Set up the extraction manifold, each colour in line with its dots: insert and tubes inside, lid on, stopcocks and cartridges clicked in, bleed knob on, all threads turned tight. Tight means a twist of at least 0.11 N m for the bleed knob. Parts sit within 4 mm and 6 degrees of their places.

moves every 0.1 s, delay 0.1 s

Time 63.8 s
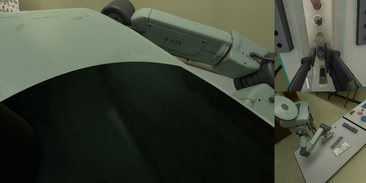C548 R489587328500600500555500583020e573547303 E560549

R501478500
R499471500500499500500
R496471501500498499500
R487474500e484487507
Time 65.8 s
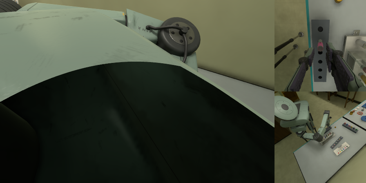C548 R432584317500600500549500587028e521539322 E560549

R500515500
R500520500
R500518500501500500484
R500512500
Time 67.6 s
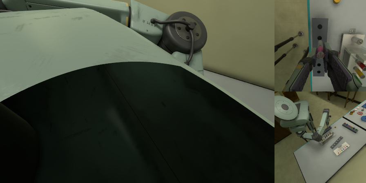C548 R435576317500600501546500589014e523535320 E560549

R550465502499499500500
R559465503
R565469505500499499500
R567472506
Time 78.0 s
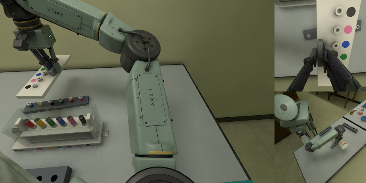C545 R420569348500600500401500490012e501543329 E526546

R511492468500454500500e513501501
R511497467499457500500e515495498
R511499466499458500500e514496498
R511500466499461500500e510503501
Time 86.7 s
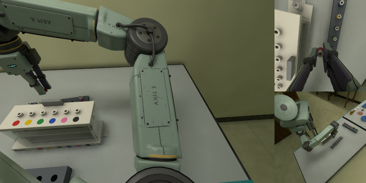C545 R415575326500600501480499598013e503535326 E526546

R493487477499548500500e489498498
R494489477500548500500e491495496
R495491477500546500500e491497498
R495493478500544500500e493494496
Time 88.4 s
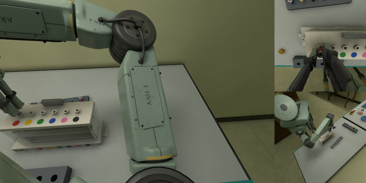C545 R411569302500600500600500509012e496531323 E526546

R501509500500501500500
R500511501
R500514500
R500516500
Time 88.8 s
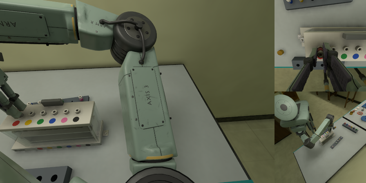C545 R411572302500600500600500508012e496532323 E526546

R500517500
hold
hold
R500514500
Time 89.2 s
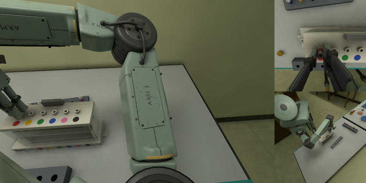C545 R411574302499600501600501508012e496533324 E526546

R500513500
R500507500
R500501500499499499510
R500500500499499500508
hold
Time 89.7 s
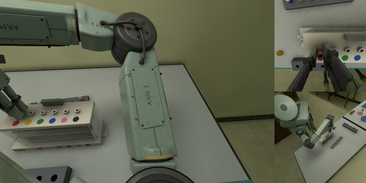C545 R411574302500600501600500508017e496532323 E526546

hold
R500499500
hold
hold
R500493499
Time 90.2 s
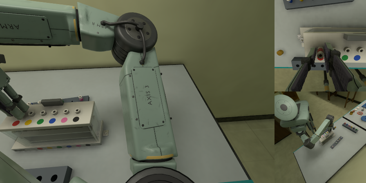C545 R411573302500600500600500509020e497533324 E526546

R500486499
R500481500500499500500
R499481504500498500500
R496484512500497500500
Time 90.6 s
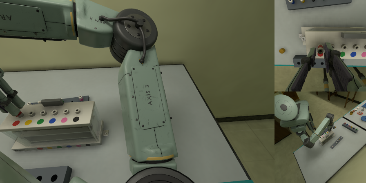C545 R411568302499600500600501509020e496531322 E526546

R492490522500497499506e491504501
R487502530500497499500
R484514535500497500500
R481526537
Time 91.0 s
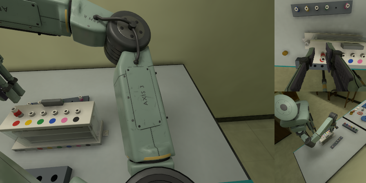C545 R407565312500600500599500514026e493532322 E526546

R479535538501498500500
R477544536501498500500
R477549534501498501500
R478550531
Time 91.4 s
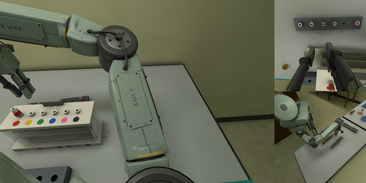C545 R398581327501600500599499517026e486540325 E526546

R480547528501499501500
R483541522
R486533516500499500500
R492519509
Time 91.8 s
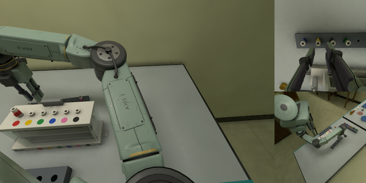C545 R391599337501600500598500518026e480550327 E526546

hold
R500501501501500501500
hold
R500500500
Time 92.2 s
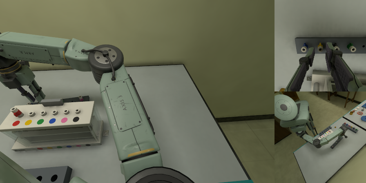C545 R389602339500600500598500519026e478553327 E526546

R500501499
R500506498
R501513498
R500518499
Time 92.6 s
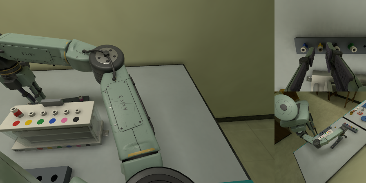C545 R389604338500600500598500519026e478553327 E526546

R500518500500500500481
R500512500
R500506500
hold
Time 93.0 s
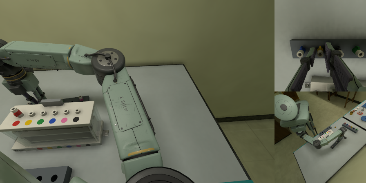C545 R389610338500600500598500519015e479556328 E526546

hold
hold
hold
hold
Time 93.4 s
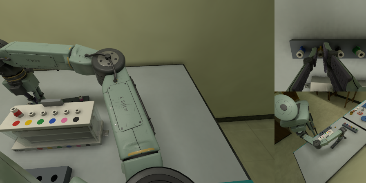C545 R389610338500600500598500519013e479556328 E526546

R500491500
R500482499
R501474498500496500500
R503472496500491500500
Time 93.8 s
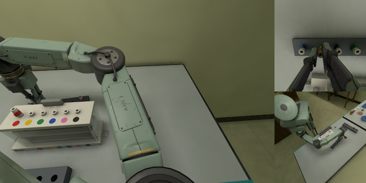C545 R389605338500600500598500519012e479554328 E526546

R506471493500485500500
R509471491500479500500
R512472490500473500500
R513474489500469500500e510494501
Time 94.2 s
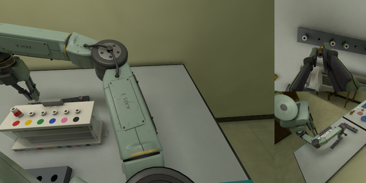C545 R392593335499600500591500542012e480549327 E526546

R515475486500465499500
R517476485500463499500
R518476485499461499500
R519476484499458500500
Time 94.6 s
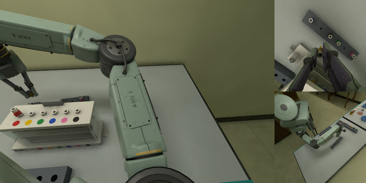C545 R399583329500600501559500581012e485546327 E526546

R520478483500456500500
R520479483500455499500
R519479483500454499500e512492499
R519481483500455499500e513490498
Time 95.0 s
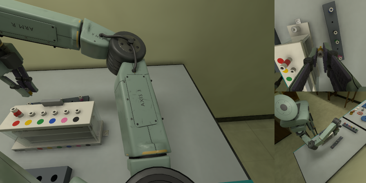C545 R407573323500600500500500600012e491544328 E526546

R518483482499456499500
R518484482499455499500e511493499
R516486482499456500500e511492498
R515488482500457500500e508497500
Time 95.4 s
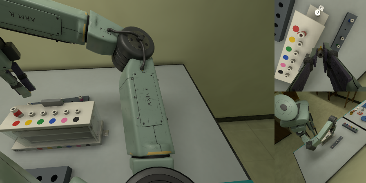C545 R414566315500600500440500580012e496541328 E526546

R513492483500459500500e507498500
R511496483500461499500e507494498
R508501484500465499500
R506504484500467499500e502502501
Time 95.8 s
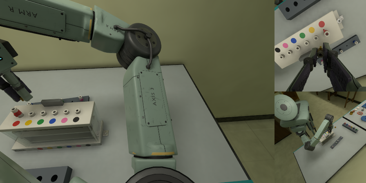C545 R420563308500600500406500535012e500539327 E526546

R502508487499473500500e503499500
R500511489499477500500e502502501
R499512493500484500500
R498512497500489500500
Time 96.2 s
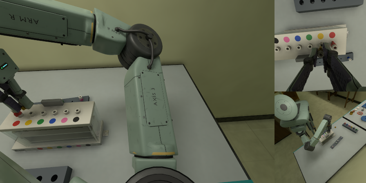C545 R420567303500600500400500498012e501540328 E526546

R498507499
hold
R500500500500500500500
hold
hold
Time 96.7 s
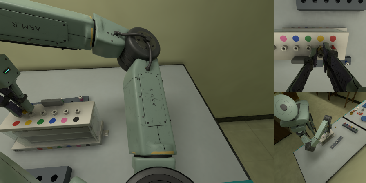C545 R420569303500600500400500491012e500542328 E526546

R500502501
R500504501500499500500
R500507501
R500509500
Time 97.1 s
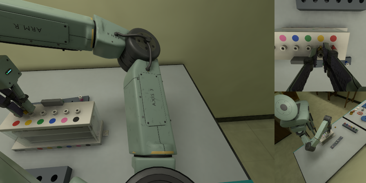C545 R420571303500600500400500491012e500542329 E526546

R500514500
R500516500
R500516500
hold
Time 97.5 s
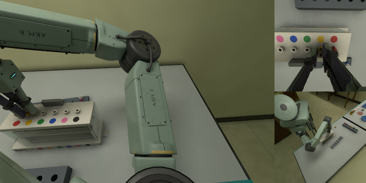C545 R420573303499600500400499491012e500544330 E526546

hold
R500507500
R500501500499500499510
R500499500500500499508
hold
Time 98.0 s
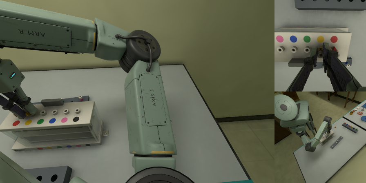C545 R420573303500600500400500491012e500544329 E526546

hold
hold
hold
R500493499500499500500
R501485499
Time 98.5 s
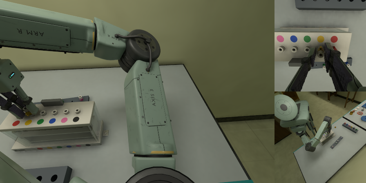C545 R420573303500600500400500491020e500543329 E526546

R500481500500501500500
R499482504500505500500
R497485509500511500500
R496489513500517500506
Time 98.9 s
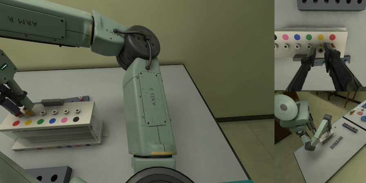C545 R420566303500600500400500493020e499540328 E526546

R495494517500524500500
R495498520500529500500
R494503523500535500500
R494506524500537500500
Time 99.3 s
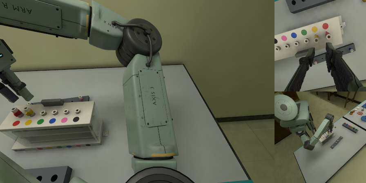C545 R418563310500600500403500525026e500536326 E526546

R494510525500541500500
R494514525501544501500
R495518523501545501500
R495521523501548500500e500509505
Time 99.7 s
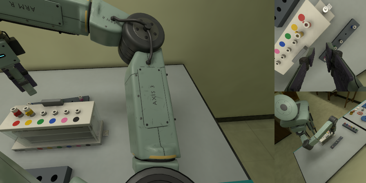C545 R415567320500600499432501573026e501533324 E526546

R496523521500547500500e499513507
R496526521500549500500e501509504
R497527520501549500500e502511505
R497527517501549501500e500516508
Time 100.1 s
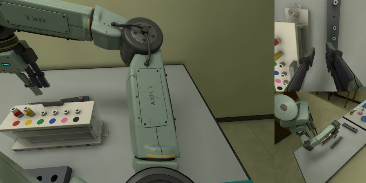C545 R413576329500600499494501600026e501536325 E526546

R497529516500547501500e501511506
R497529516500547500500
R498527514500544500500e499507503
R498526513501542500500e498517507
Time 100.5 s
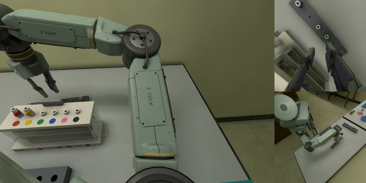C545 R412588336500600499558500581026e501540328 E526546

R498524512500537500500
R498522510500534500500
R498517508501528500500
R499514506501521500500
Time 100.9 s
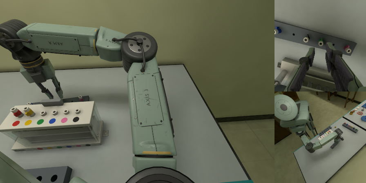C545 R411598341500600499592500539026e500545330 E526546

R499507504500511501500
hold
R500499500500501500500
hold
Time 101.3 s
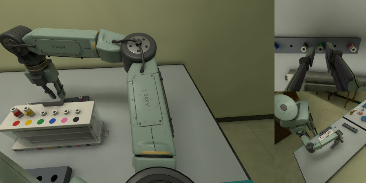C545 R411602343500600500598500519026e500546330 E526546

hold
R500507499500501500500
R500514499
R500518499500501500500
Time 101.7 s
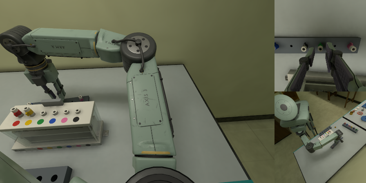C545 R411603343500600500598500519026e500546330 E526546

R500517499500501500481
R500512499
R500506500
hold
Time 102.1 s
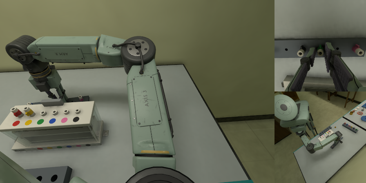C545 R411609342500600500599500517019e500549331 E526546

hold
R501495501
R501489501500499500500
R502482500500496500500
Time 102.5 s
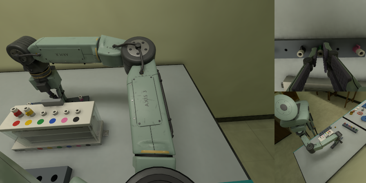C545 R411609342500600500599500517013e500548331 E526546

R503478499500491500500
R505475496500485500500
R506474493500479500500
R508473490500474500500
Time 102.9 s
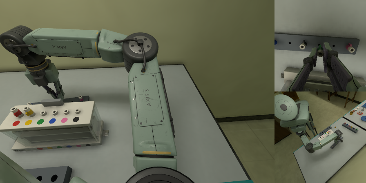C545 R412600342500600500596500529013e502545330 E526546

R508471488500469500500
R509470487500465500500
R509470485500462499500
R509470484500460499500
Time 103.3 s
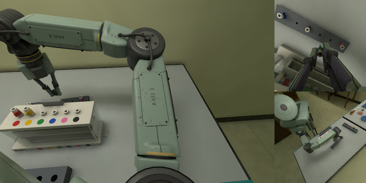C545 R416588337499600500575500567013e505542329 E526546

R509470483500458500500
R510471482499456500500
R511473481499456499500e501502501
R510475480500456499500e499503501
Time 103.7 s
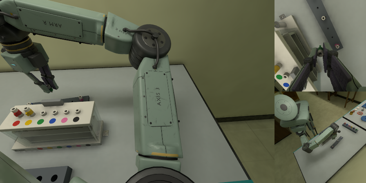C545 R420576330499600500524500597013e507540328 E526546

R509476480500455500500e498503501
R510478479500454499500e500498499
R510482480500455499500e503491496
R509487479500457499500e502495498
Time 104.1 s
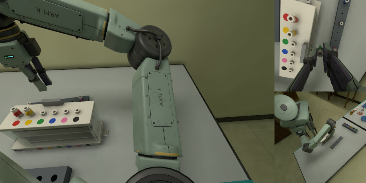C545 R424566322499600500460500592013e507540328 E526546

R508490479499458500500e503496498
R507495479499459500500e503496498
R506499480500461500500e502500500
R504505480500464500500e503498499
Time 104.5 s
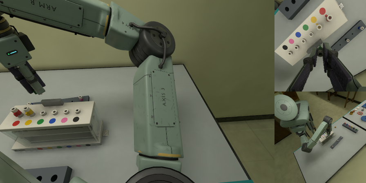C545 R428561313500600500415500553013e509538327 E526546

R503509482499468499500e501501501
R502512485499472499500
R500514488500477500500
R498514493500484500500e498508503
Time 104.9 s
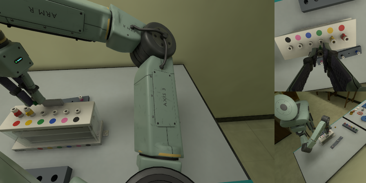C545 R429565306500600500400500509013e509540328 E526546

R498512496500490500500e501503501
R499507499500495500500e502500500
hold
hold
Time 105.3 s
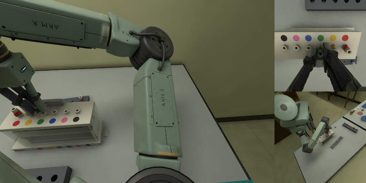C545 R428569304500600500400500492013e508542329 E526546

hold
R499502501500502500500
R499504502500504500500
R500507501
R500510500
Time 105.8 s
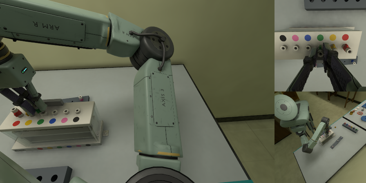C545 R428570304500600500400500494013e509542329 E526546

R500514500
R500516500
R500516501
R500515501
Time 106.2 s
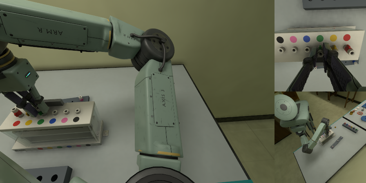C545 R428573304499600500400500495013e509543330 E526546

hold
hold
R500506502
R500501502499500500510
